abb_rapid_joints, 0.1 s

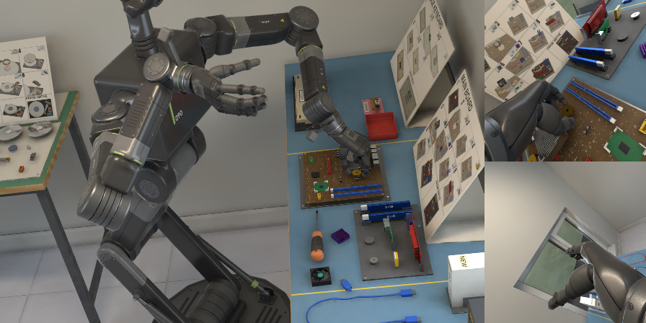R joints 93 62 -43 130 -140 89 -32, 456 -267 651, 87 49 1, 49 -87 -5, 96, tips 15 -12 123, 21 106 124, 4 106 125, -13 107 122, -28 104 102. L joints 70 53 -102 111 27 -56 81, 456 211 46, 0 -1 -100, -100 3 0, 17, tips 16 -24 124, 15 -69 125, 7 -44 67, -10 -40 60, -22 -39 54. Torso joints 355. Base. Camera 1125 -1438 1435, -43 68 -59, 89 43 -16
T_ROB_R: MoveAbsJ [93.0,61.8,-43.0,129.5,-140.4,89.4,-32.4], vmax, fine, tool0;
T_ROB_R: g_MoveTo 96.0;
T_ROB_R: Set_thumb [14.9,-12.0,123.1];
T_ROB_R: Set_index [21.1,105.7,124.2];
T_ROB_R: Set_middle [3.9,106.3,125.3];
T_ROB_R: Set_ring [-12.5,106.7,121.6];
T_ROB_R: Set_little [-28.2,104.4,102.2];
T_ROB_L: MoveAbsJ [69.9,52.9,-101.9,110.7,27.3,-56.0,81.5], vmax, fine, tool0;
T_ROB_L: g_MoveTo 17.0;
T_ROB_L: Set_thumb [16.0,-24.4,124.0];
T_ROB_L: Set_index [15.2,-68.6,124.8];
T_ROB_L: Set_middle [6.7,-44.1,67.2];
T_ROB_L: Set_ring [-9.5,-40.4,59.8];
T_ROB_L: Set_little [-21.7,-39.4,54.2];
Set_torso [355.3];
Set_base [0.0,0.0,0.0];

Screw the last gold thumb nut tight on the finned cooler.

T_ROB_R: MoveAbsJ [92.9,61.8,-43.0,129.6,-140.5,89.3,-32.3], vmax, fine, tool0;
T_ROB_L: MoveAbsJ [66.0,44.5,-96.6,109.0,27.4,-80.9,105.1], vmax, fine, tool0;
T_ROB_L: g_MoveTo 16.8;
T_ROB_L: Set_thumb [15.7,-24.6,124.1];
T_ROB_L: Set_index [15.1,-68.3,125.2];
T_ROB_L: Set_middle [6.7,-43.6,70.2];
T_ROB_L: Set_ring [-9.5,-40.4,62.3];
T_ROB_L: Set_little [-21.2,-39.5,56.7];
